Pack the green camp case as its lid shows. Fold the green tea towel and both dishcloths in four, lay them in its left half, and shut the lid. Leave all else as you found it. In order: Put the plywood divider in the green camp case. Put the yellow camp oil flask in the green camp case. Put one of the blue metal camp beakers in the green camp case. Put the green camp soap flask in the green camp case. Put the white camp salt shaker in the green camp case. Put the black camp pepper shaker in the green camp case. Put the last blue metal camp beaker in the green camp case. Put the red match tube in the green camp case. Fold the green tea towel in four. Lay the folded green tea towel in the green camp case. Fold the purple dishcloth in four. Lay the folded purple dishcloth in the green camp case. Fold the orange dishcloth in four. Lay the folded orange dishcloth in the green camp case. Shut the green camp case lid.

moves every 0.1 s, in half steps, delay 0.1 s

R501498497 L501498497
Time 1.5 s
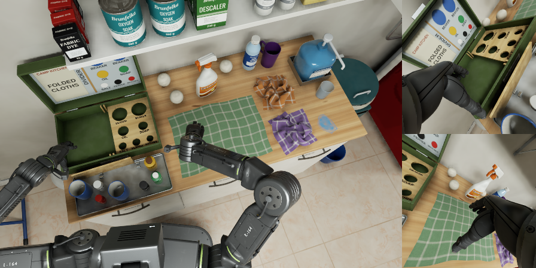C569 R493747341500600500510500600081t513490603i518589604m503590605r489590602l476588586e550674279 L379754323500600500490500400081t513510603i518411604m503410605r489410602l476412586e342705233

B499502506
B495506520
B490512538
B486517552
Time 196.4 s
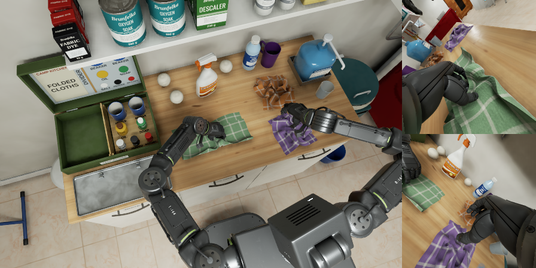C569 R589751364498600503458497590053t513507605i518572606m503572605r489573602l476574592e670706313 L520792360502600500402502478016t514477604i517437605m504461605r490454602l477452592e464730294

L499508496t500490498
hold
Li500502499
Lt500489497
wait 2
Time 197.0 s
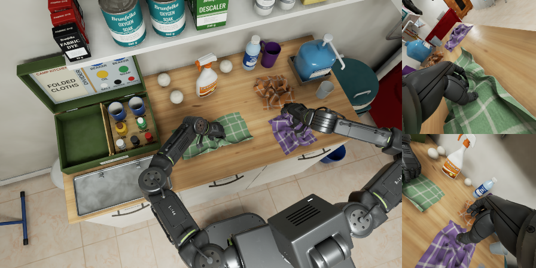C569 R589751364498600503458497590053t513507605i518572606m503572605r489573602l476574592e670706313 L520793360501600501402502478014t514477604i517440604m504461605r490456602l477454592e464730294

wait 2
Lt500487496i500501500m500505498
Lt501477492i500507499m500507496
Lt503470487i500511498m501510495
Lt503470487i500510498r500501500l500501500
Lt502471487i500508498r500502500l500502500
Li500509498l500503500
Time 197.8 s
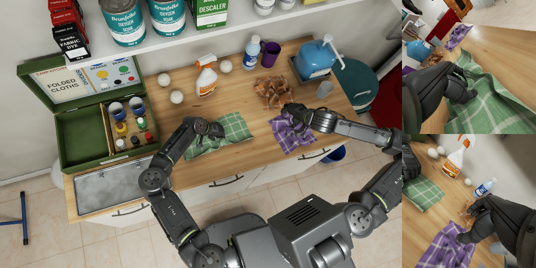C569 R589750364498600503458496590053t513507605i518572606m503572605r489573602l476574592e670706313 L520793360502600500402502478007t515472603i517445604m503461605r490456602l477454592e464730294

Lt501472486i500509497r500503500
Lt501471486i500510497l500502500
hold
Ll500501500
hold
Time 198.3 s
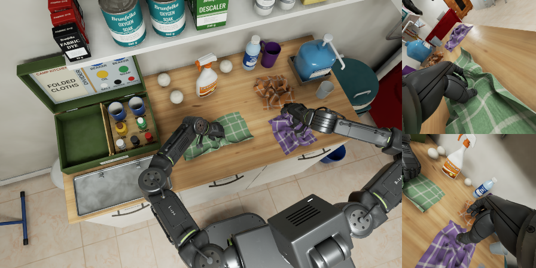C569 R589750364498600503458497590053t513507605i518572606m503572605r489573602l476574592e670706313 L520792360502600500402502478006t515471604i517445604m502460606r490459602l477458592e464730294

Lr500501500
L499506496
L499502496
L499496498
L499490498
L499482496l500501500
L499478496i500510497
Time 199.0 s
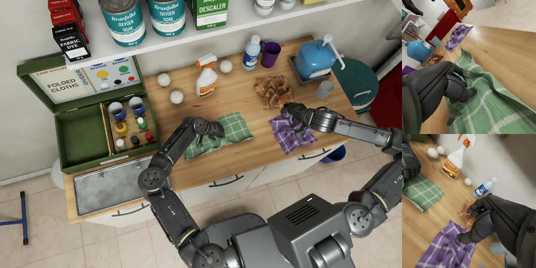C569 R589751365498600503458497590053t513507605i518572606m503572605r489573602l476574592e670706313 L520792360502600500402502478004t516468603i517445604m502459607r490460602l477458592e464729294

L499474496
L499470496
L499462498t500478488
L499456498m503514492
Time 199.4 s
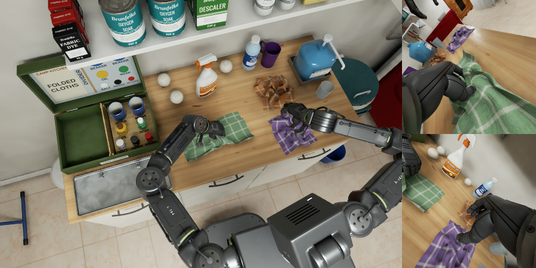C569 R589751365498600503458497590053t513507605i518572606m503572605r489573602l476574592e670706313 L520788360502600500402502478001t517465602i517445604m502458608r490460602l476459592e462727293

L499452498
L499450496
L499450498e494468502
L499454498e497472503
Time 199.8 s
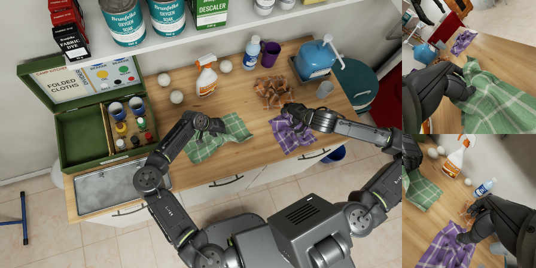C569 R589751365498600503458497590053t513507605i518572606m503572605r489573602l476574592e670706313 L520780360502600500402502478000t517464602i517445604m502458608r490460603l477459592e461724293

L499462498
L499472496
L499480496
hold
